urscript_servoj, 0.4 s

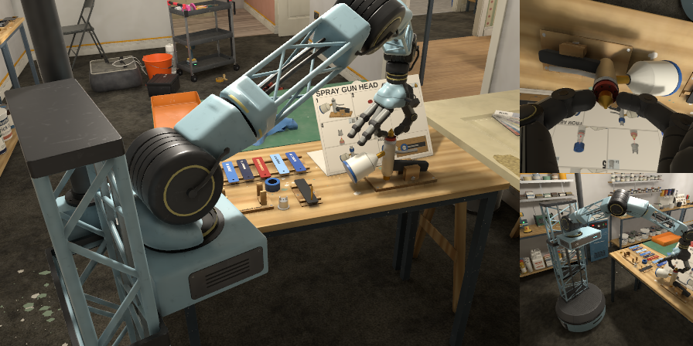R joints -3 63 35 62 -35 64 -133, 871 298 976, -1 0 -100, -99 17 1, 24, tips 0 -25 158, 30 125 157, 0 22 160, -30 124 157. Torso joints 591. Base. Camera -149 -696 1628, 42 76 -49, 87 -50 -4
servoj([-0.0610, 1.1049, 0.6112, 1.0889, -0.6026, 1.1204, -2.3143])
rq_move(215)
set_thumb([0.000, -0.025, 0.158])
set_index([0.030, 0.125, 0.157])
set_middle([0.000, 0.022, 0.160])
set_ring([-0.030, 0.124, 0.157])
set_torso([0.591])
set_base([0.000, 0.000, 0.0000])

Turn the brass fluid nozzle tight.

servoj([-0.0623, 1.1053, 0.6111, 1.0878, -0.6019, 1.1221, -2.3160])
rq_move(220)
set_thumb([0.000, -0.022, 0.159])
set_index([0.030, 0.124, 0.157])
set_middle([0.000, 0.019, 0.160])
set_base([0.000, 0.000, -0.0003])
